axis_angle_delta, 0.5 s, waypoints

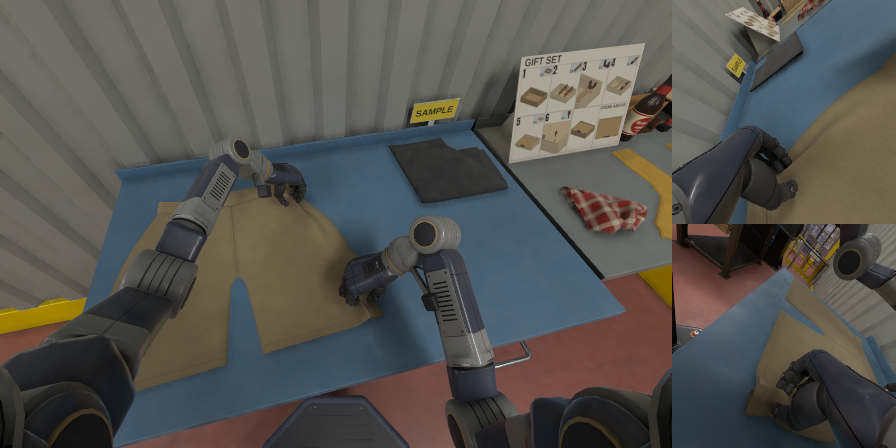R 363 -57 836, 0 0 -100, -13 99 0, 18, tips 15 30 125, 20 62 126, 4 62 126, -13 57 122, -28 63 109. L 658 124 836, 4 0 -100, -52 86 -2, 19, tips 15 -27 124, 20 -62 126, 4 -60 125, -12 -58 122, -28 -64 109. Base. Head 0 53. Camera 107 1 1448, 61 0 -80, 0 -100 0

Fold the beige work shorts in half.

right position: -0.2 0.4 -0.4; rotation: 0.80 0.53 -0.29 0.3; gripper: 0.0; thumb: 0.1 1.1 0.0; index: 0.0 -1.1 0.0; middle: 0.0 -1.1 0.0; ring: 0.0 -0.9 0.0; little: 0.0 -1.1 0.0
left position: -0.4 0.6 -0.4; rotation: 0.99 -0.13 0.08 0.7; gripper: 0.0; thumb: 0.0 -1.0 0.0; index: 0.1 1.4 -0.1; middle: 0.0 1.0 0.0; ring: 0.0 1.1 0.0; little: 0.0 1.0 0.0
base: 0.0 0.0 0.0
head: 0.0 -0.1
